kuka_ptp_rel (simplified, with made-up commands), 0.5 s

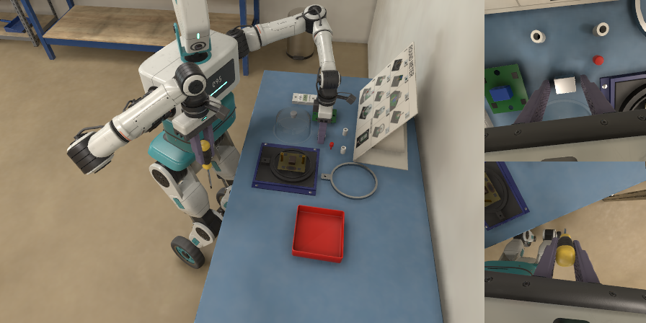R joints 137 59 -93 112 -52 113 -113, 320 -270 288, 0 1 -100, -11 -99 -1, 29. L joints 106 51 -113 108 -83 77 -102, 442 245 16, 0 0 -100, 41 -91 0, 61. Torso joints 324. Base. Camera 852 -764 1057, -42 52 -75, 81 59 -5

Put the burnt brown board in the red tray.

R: GRIP(0.0)
L: PTP_REL {A1 2.71, A2 -0.50, A3 2.32, A4 -0.10, A5 3.01, A6 3.69, A7 0.23}
L: GRIP(54.2)
